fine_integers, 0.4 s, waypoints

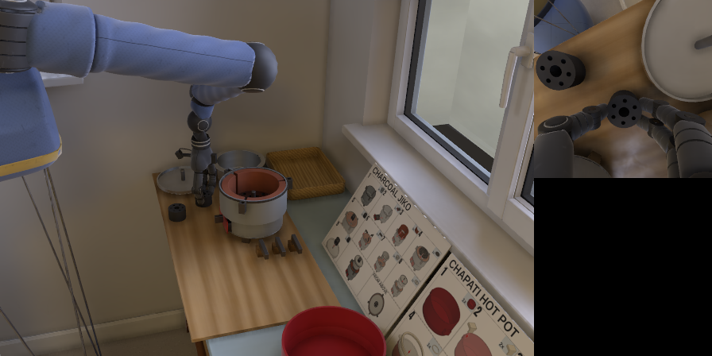R 651 132 810, 0 0 -100, 71 71 0, 43, tips 0 -33 176, 15 34 178, -15 31 178. Camera -96 -1410 1847, 47 73 -50, 84 -54 1
65093,13196,81011,11981,28993,-39,4272,0,-3312,17610,1517,3358,17797,-1517,3061,17771

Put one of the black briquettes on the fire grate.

65131,13149,86706,11980,28993,-38,2804,0,-813,16768,1517,1156,17198,-1517,1065,17171
